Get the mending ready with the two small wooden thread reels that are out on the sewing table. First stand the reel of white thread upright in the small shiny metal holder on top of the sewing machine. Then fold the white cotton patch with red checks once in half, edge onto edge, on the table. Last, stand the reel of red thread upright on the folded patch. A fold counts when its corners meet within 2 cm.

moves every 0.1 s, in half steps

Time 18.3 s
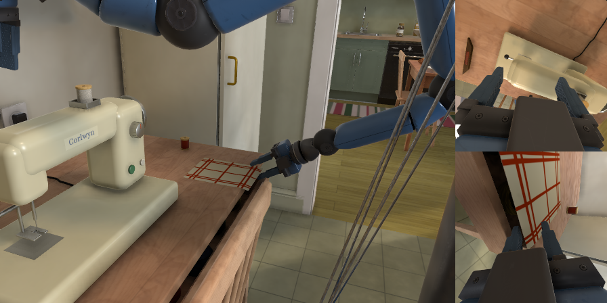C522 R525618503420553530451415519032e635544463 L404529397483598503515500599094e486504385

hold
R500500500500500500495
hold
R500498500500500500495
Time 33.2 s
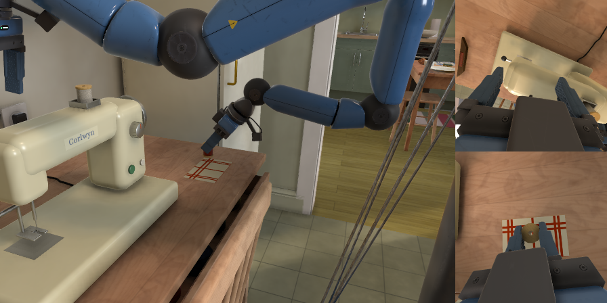C522 R488602505440579515525500597028e599562475 L404540397483598503515500599094e486515385

R505500491
R501500498
hold
hold
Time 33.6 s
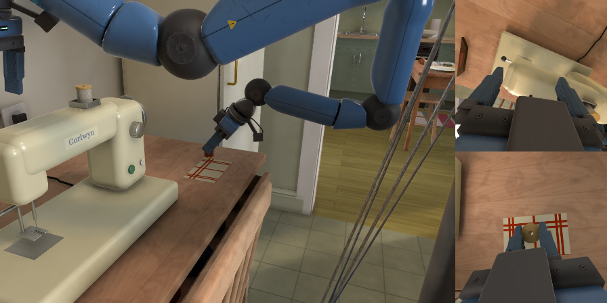C522 R488602504440579515525501597028e600562475 L404540397483598503515500599094e486515385

R500516500502500501500
R501532498502500504500
R503536500501500506500
R503532500502500504500
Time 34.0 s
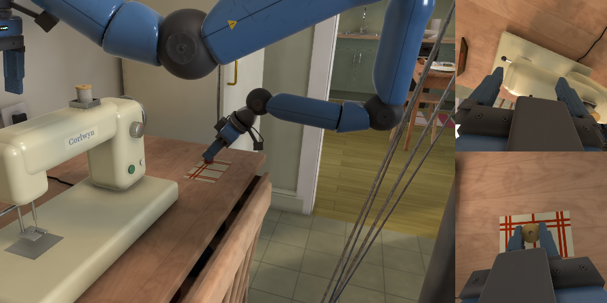C522 R488609504438577516525500597028e602562475 L404540397483598503515500599094e486515385

R501528498
R500522500
R500512500
hold
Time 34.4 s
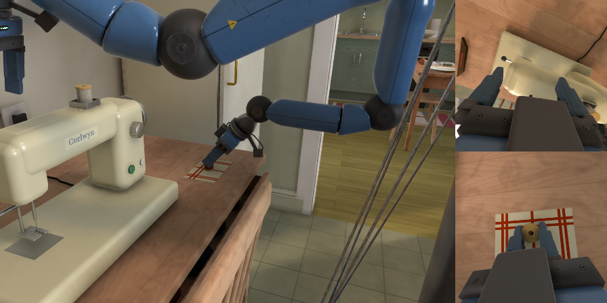C522 R488613504438577516525500597028e602562474 L404540397483598503515500599094e486515385

hold
hold
hold
R500500500500500500522
hold
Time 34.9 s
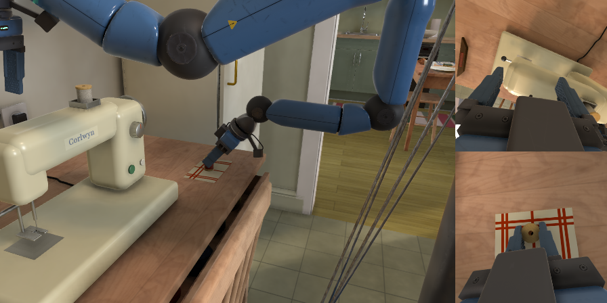C522 R488613504438577516525500597028e602562474 L404540397483598503515500599094e486515385

hold
hold
hold
hold
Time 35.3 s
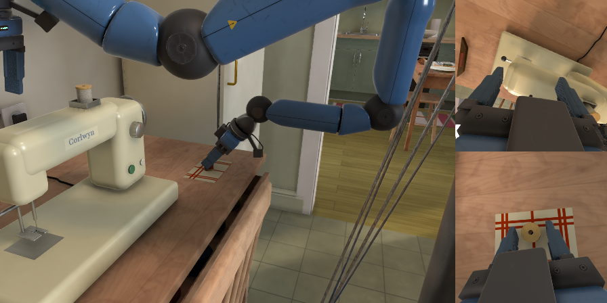C522 R488613504438577516525500597050e602562474 L404540397483598503515500599094e486515385

R500492500
R500478500
R503462500
R506446499
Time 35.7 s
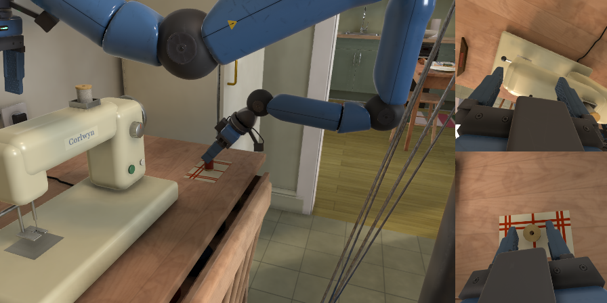C522 R489607504438577516525500597050e602562474 L404540397483598503515500599094e486515385

R515434497
R532428492
R543432488
R543440488
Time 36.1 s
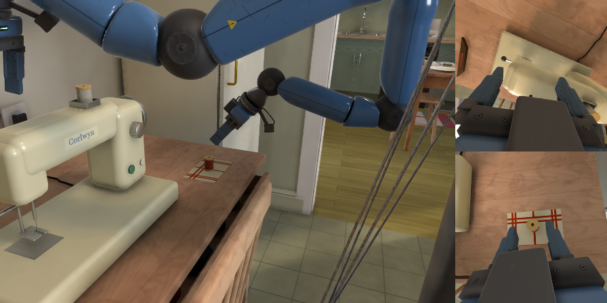C522 R496592502438577516525500597050e607562473 L404540397483598503515500599094e486515385

R533452491
R522466495
R514482496
hold
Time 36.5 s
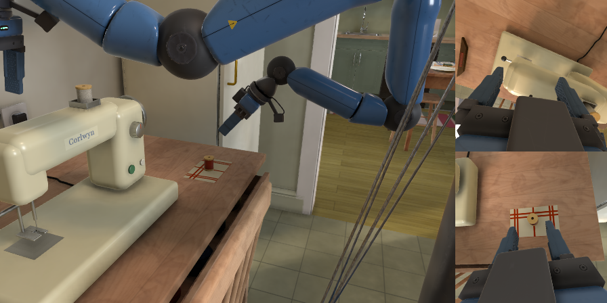C522 R501585501438577516525500597050e612561472 L404540397483598503515500599094e486515385

hold
hold
hold
hold
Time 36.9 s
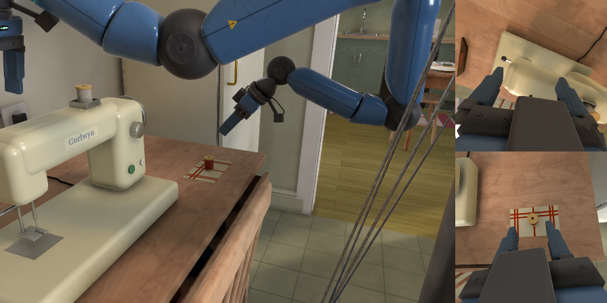C522 R500585501438577516525500597050e612561472 L404540397483598503515500599094e486515385

hold
hold
hold
hold
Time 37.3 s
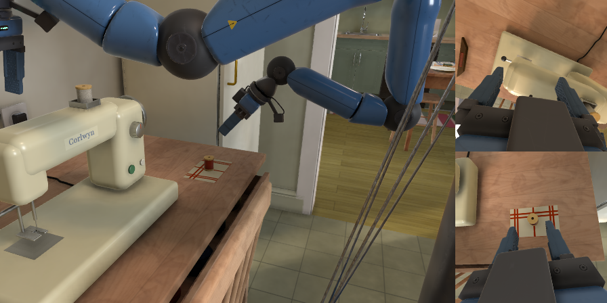C522 R500585501438577516525500597050e612561472 L404540397483598503515500599094e486515385

done
